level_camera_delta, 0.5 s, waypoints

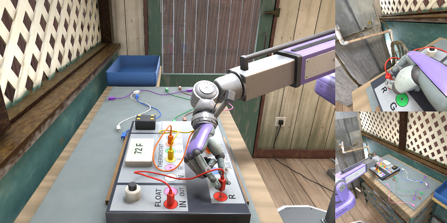R 118 375 485, 50 65 -57, -77 3 -64, 0, tips 14 40 122, 15 65 122, 7 33 74, -8 29 68, -17 31 60. Base. Camera 467, 0 40 92, 100 0 0

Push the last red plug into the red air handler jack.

R501508500517500511501t500505498i501496499m500500502r500500499l501500502 B500500500
